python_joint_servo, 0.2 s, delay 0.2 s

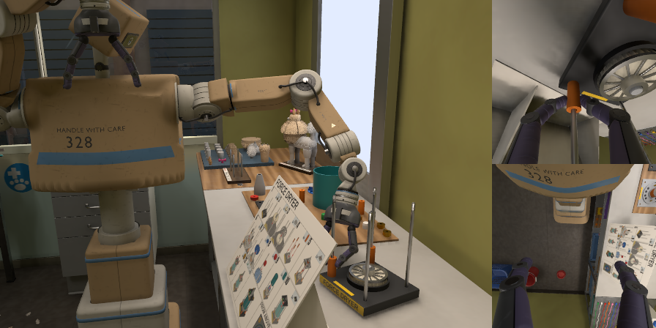R joints 153 -18 -128 48 46 106 -172, 280 45 522, 0 0 -100, 0 100 0, 126, tips 0 -74 146, 0 74 147. L joints -45 105 -5 81 -13 33 -27, 344 566 67, 34 -33 -88, 70 72 1, 14, tips 0 15 145, 0 -15 146. Torso joints 528. Base. Camera 1251 201 576, -95 16 -26, 17 99 -2
right.servo_j([2.674, -0.313, -2.233, 0.835, 0.809, 1.852, -2.993])
right.gripper.move(0.126)
right.move_thumb(0.000, -0.074, 0.146)
right.move_index(0.000, 0.074, 0.147)
left.servo_j([-0.785, 1.839, -0.091, 1.411, -0.224, 0.578, -0.479])
left.gripper.move(0.014)
left.move_thumb(0.000, 0.015, 0.145)
left.move_index(0.000, -0.015, 0.146)
torso.move(0.528)
base.move(0.000, 0.000, 0.000)

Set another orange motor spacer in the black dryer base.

right.servo_j([2.672, -0.315, -2.232, 0.832, 0.807, 1.854, -2.995])
left.servo_j([-0.758, 1.830, -0.109, 1.417, -0.234, 0.569, -0.472])
left.gripper.move(0.018)
left.move_thumb(0.000, 0.018, 0.145)
left.move_index(0.000, -0.019, 0.146)
